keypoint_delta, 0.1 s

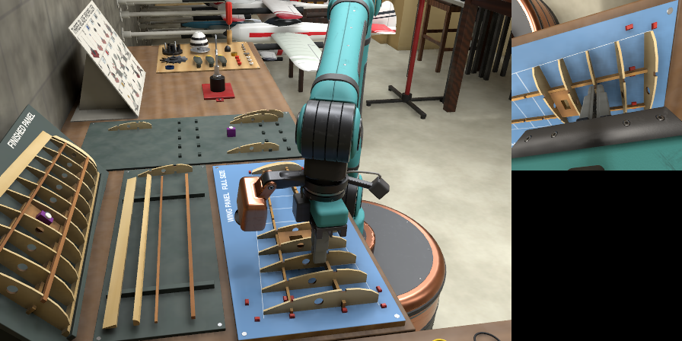R 105 510 630, 0 100 0, 15 0 -99, 2. Camera 538, 0 49 87, 100 0 0

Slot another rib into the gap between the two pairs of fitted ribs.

R499500501498501513503501483
